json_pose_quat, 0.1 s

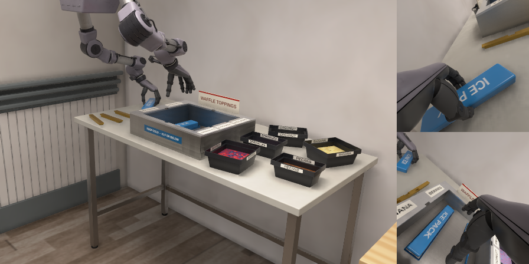R 269 -281 1014, 0 0 -100, 97 25 0, 96, tips 15 -12 123, 26 105 124, 5 106 125, -16 106 122, -40 102 103. L 448 232 825, -6 -6 -100, -71 70 0, 47, tips 15 -14 124, 23 -76 125, 5 -76 125, -13 -75 122, -36 -87 110. Base. Camera -778 -1749 1427, 59 74 -31, 79 -62 4
{"right": {"position": [0.269, -0.281, 1.014], "rotation": [0.001, 0.613, 0.790, -0.002], "gripper": 0.096, "thumb": [0.015, -0.012, 0.123], "index": [0.026, 0.105, 0.124], "middle": [0.005, 0.106, 0.125], "ring": [-0.016, 0.106, 0.122], "little": [-0.040, 0.102, 0.103]}, "left": {"position": [0.448, 0.232, 0.825], "rotation": [0.042, 0.385, -0.922, 0.017], "gripper": 0.047, "thumb": [0.015, -0.014, 0.124], "index": [0.023, -0.076, 0.125], "middle": [0.005, -0.076, 0.125], "ring": [-0.013, -0.075, 0.122], "little": [-0.036, -0.087, 0.110]}, "base": [0.000, 0.000, 0.000]}

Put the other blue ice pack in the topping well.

{"right": {"position": [0.270, -0.281, 1.014]}, "left": {"position": [0.448, 0.232, 0.827], "gripper": 0.031, "thumb": [0.018, -0.050, 0.115], "index": [0.022, -0.057, 0.121], "middle": [0.005, -0.065, 0.123], "ring": [-0.013, -0.069, 0.121], "little": [-0.036, -0.086, 0.110]}}
